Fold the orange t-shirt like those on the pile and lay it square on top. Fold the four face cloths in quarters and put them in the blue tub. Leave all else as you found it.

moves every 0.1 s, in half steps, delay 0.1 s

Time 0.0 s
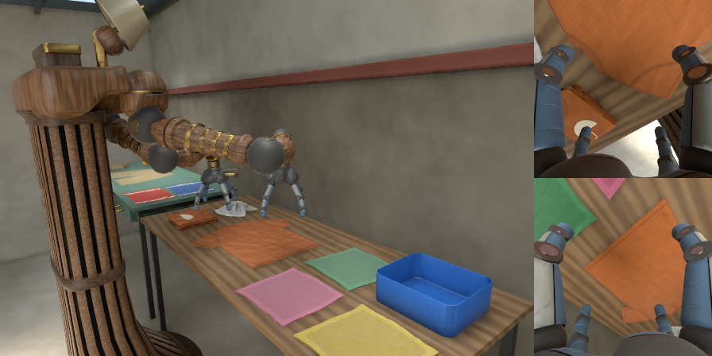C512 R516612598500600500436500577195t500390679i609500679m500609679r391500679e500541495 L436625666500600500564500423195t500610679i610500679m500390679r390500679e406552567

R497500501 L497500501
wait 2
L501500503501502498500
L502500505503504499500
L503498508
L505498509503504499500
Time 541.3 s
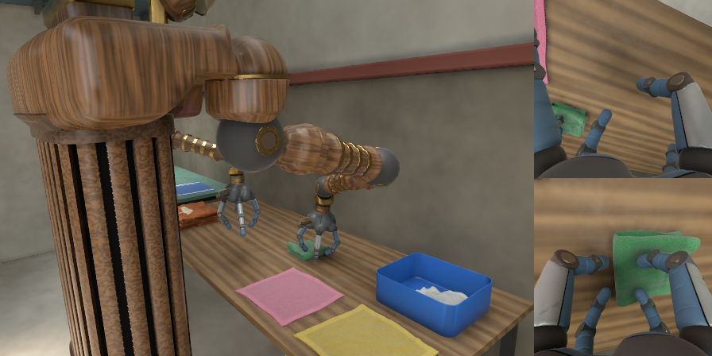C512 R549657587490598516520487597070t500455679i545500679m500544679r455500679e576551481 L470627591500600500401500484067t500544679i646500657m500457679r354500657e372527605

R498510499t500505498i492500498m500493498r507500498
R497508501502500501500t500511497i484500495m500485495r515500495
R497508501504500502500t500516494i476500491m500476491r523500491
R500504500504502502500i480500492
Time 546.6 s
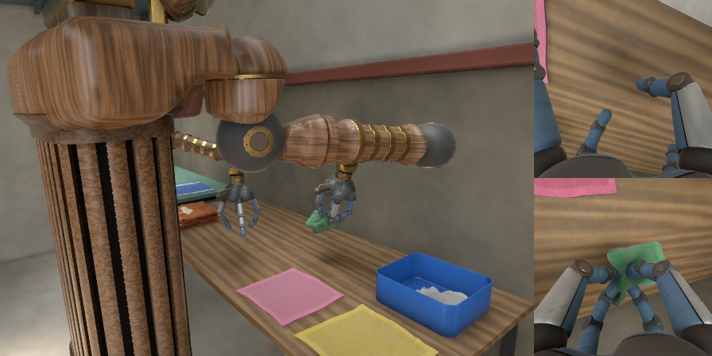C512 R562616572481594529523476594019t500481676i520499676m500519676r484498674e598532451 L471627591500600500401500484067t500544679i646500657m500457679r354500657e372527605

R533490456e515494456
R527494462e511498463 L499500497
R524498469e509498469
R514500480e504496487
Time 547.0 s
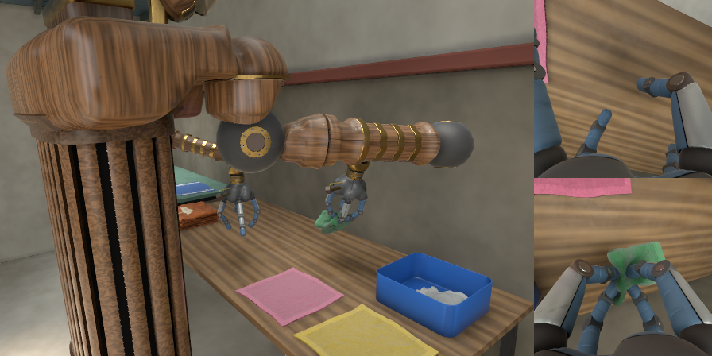C512 R569613563481594529523476594019t500481676i520499676m500519676r484498674e602531441 L471627591500600500401500484067t500544679i646500657m500457679r354500657e372527605

hold
hold
hold
hold
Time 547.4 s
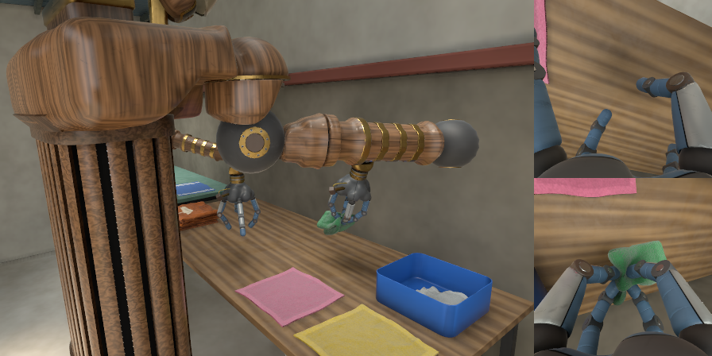C512 R571613560481594528523476594019t500481676i520499676m500519676r484498674e603530439 L471627591500600500401500484067t500544679i646500657m500457679r354500657e372527605

hold
hold
hold
hold
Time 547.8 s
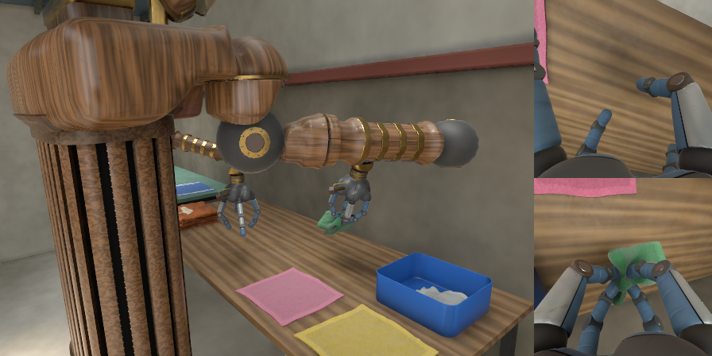C512 R571613560481594528523476594019t500481676i520499676m500519676r484498674e603530439 L471627591500600500401500484067t500544679i646500657m500457679r354500657e372527605

hold
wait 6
R505500489
R514498480
R519496474502498501500
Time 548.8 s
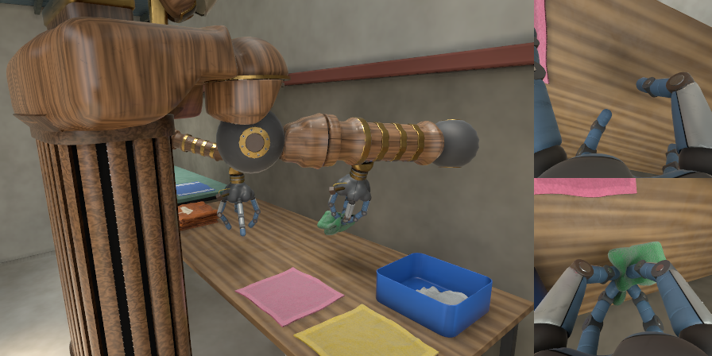C512 R572613560481594528523476594019t500481676i520499676m500519676r484498674e603530439 L471627591500600500401500484067t500544679i646500657m500457679r354500657e372527605

R520496472
R523498471
R524496469e505496476
R526496466e506492470
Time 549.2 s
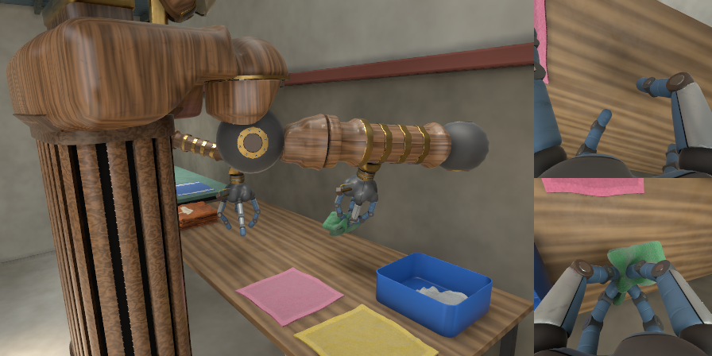C512 R576613554481594529522475594019t500481676i520499676m500519676r484498674e604531432 L471627591500600500401500484067t500544679i646500657m500457679r354500657e372527605

R526496464
R530498461
R533498460
R534498459498498499500e504496460
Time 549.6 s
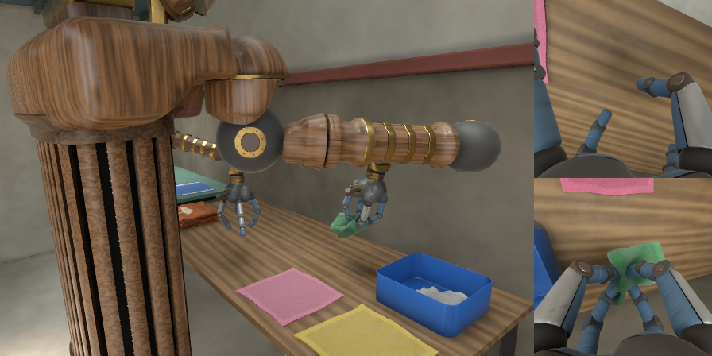C512 R582612547481594529522475594019t500481676i520499676m500519676r484498674e606530424 L471627591500600500401500484067t500544679i646500657m500457679r354500657e372527605

R534498457e503496462
R535498455e502498459
R536498453e501500461
R538498454e500500458
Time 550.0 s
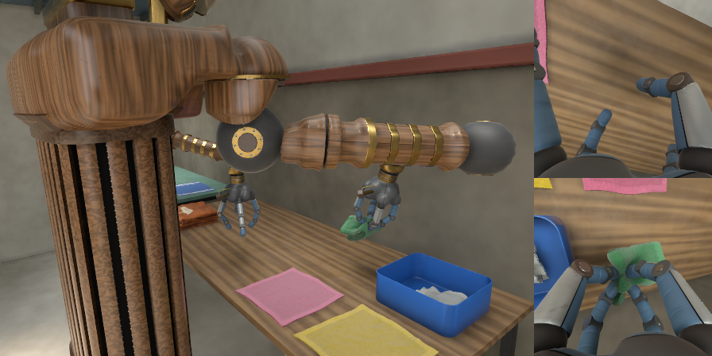C512 R590611538481594528521476595019t500481676i520499676m500519676r484498674e606529415 L471627591500600500401500484067t500544679i646500657m500457679r354500657e372527605

R540500455500498500500e500500455
R541500453e499502457
R539500452e498500459
R539500452e497500461
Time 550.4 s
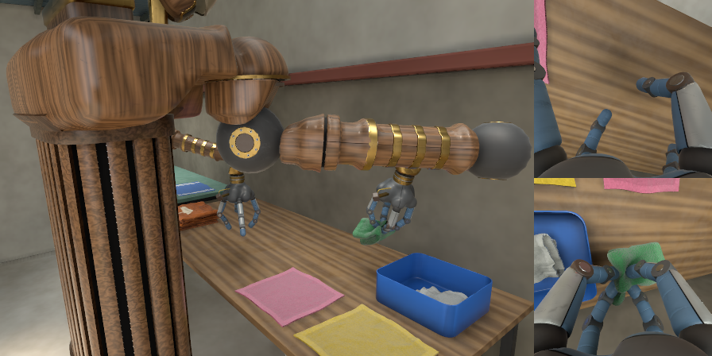C512 R599611528481594528520476595019t500481676i520499676m500519676r484498674e606529405 L471627591500600500401500484067t500544679i646500657m500457679r354500657e372527605

R542500451e496500458
R542502449e496500462
R542502449e495502464
R545508449e494506466
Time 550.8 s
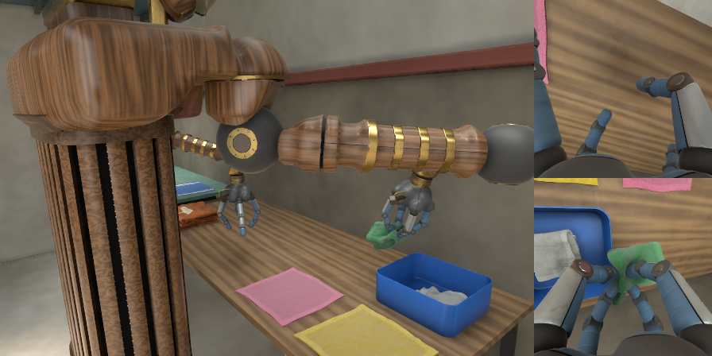C512 R608611518481594528520476595019t500481676i520499676m500519676r484498674e606529396 L471627591500600500401500484067t500544679i646500657m500457679r354500657e372527605

R545514449500498500500e493510468
R545518449e493514470
R547522449e493512470
R543526452e493516474
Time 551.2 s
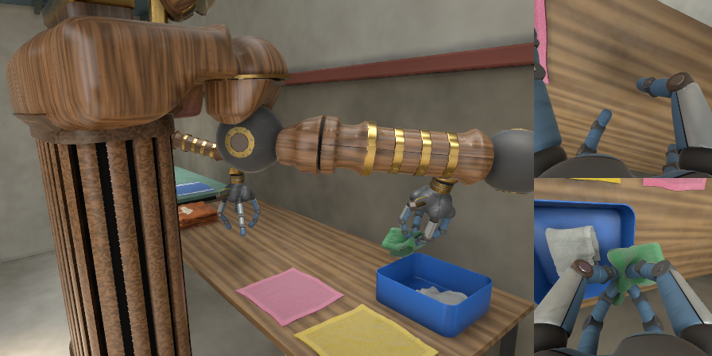C512 R619613507480594528519476595019t500481676i520499676m500519676r484498674e604531388 L471627591500600500401500484067t500544679i646500657m500457679r354500657e372527605

R539530457e493518479
R530532466e494516486
R524534469e495516491
R517542475496500498500e497514496
